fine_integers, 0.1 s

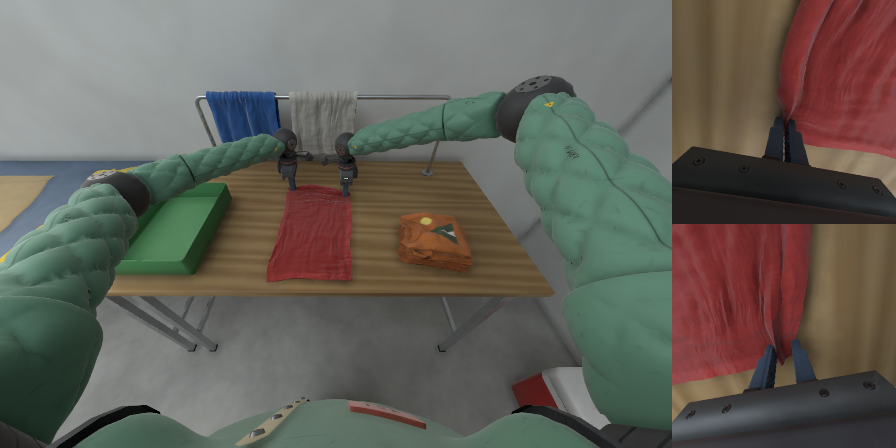R 896 -38 15, 0 0 -100, 100 1 0, 22. L 928 186 16, 0 0 -100, -100 0 0, 4. Base. Head 0 46. Camera 145 1 609, 69 0 -73, 0 -100 0
89568,-3847,1533,22115,22257,39,2217,92793,18643,1563,22225,-22130,-21,431,0,0,0,-2,8026

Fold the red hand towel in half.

89476,-3864,986,22109,22274,-4,1919,92802,18615,1270,22215,-22144,-10,399,2,5,1,-1,8021
